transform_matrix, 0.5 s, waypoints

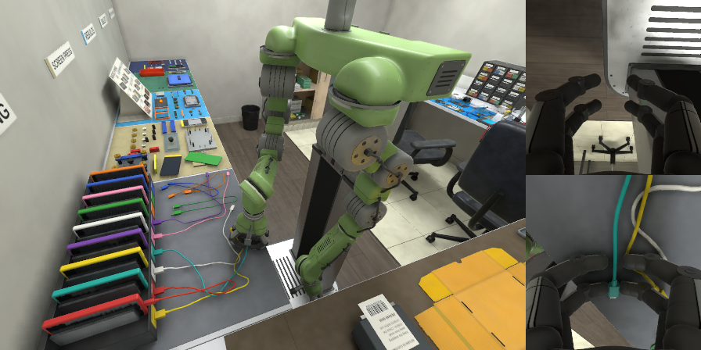R 281 106 821, 7 -5 -100, 90 -43 8, 13, tips 19 -13 131, 18 17 131, -18 13 132, -18 -13 131. L 18 198 462, -27 0 -96, 0 -100 0, 30, tips 18 23 147, 18 -23 147, -18 -23 147, -18 23 147. Base. Camera 424 553 1495, -29 -72 -63, -94 34 4
right matrix: 0.433 0.898 0.071 0.281 0.901 -0.431 -0.049 0.106 -0.013 0.085 -0.996 0.821; gripper: 0.013; thumb: 0.019 -0.013 0.131; index: 0.018 0.017 0.131; middle: -0.018 0.013 0.132; ring: -0.018 -0.013 0.131
left matrix: 0.964 0.003 -0.266 0.018 0.002 -1.000 0.000 0.198 -0.266 0.000 -0.964 0.462; gripper: 0.030; thumb: 0.018 0.023 0.147; index: 0.018 -0.023 0.147; middle: -0.018 -0.023 0.147; ring: -0.018 0.023 0.147
base: 0.000 0.000 0.000

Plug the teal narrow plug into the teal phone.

right matrix: 0.432 0.899 0.068 0.280 0.902 -0.429 -0.050 0.107 -0.016 0.083 -0.996 0.820; gripper: 0.008; thumb: 0.019 -0.007 0.130; middle: -0.018 0.013 0.131; ring: -0.018 -0.013 0.130
left matrix: 0.964 0.003 -0.267 0.018 0.002 -1.000 -0.001 0.198 -0.267 0.000 -0.964 0.462; thumb: 0.018 0.023 0.146
